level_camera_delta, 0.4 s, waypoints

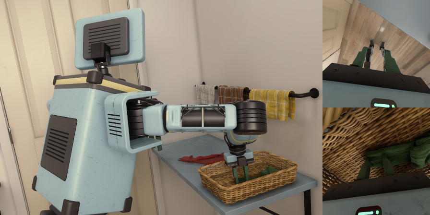R 276 528 1028, 5 100 0, 100 -5 6, 32. L -76 410 1235, 1 100 0, 58 0 -81, 49. Base. Camera 1352, -2 17 98, 99 13 0

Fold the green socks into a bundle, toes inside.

R502502500500500500490 L500500500 B500500500
